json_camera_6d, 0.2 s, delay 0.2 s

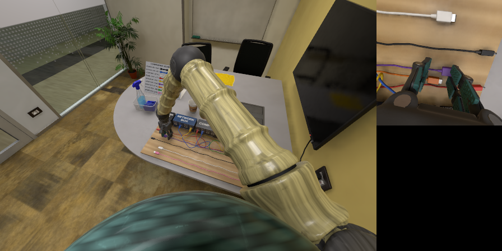R -162 72 1061, 0 66 75, -85 -39 34, 47. Camera 887, 0 -66 -75
{"arm": {"position": [-0.162, 0.072, 1.061], "rotation": [-0.519, 0.642, -0.564, -0.855, -0.390, 0.342], "gripper": 0.047}}

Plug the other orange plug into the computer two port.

{"arm": {"position": [-0.160, 0.064, 1.053], "rotation": [-0.413, 0.684, -0.602, -0.911, -0.311, 0.272], "gripper": 0.043}}
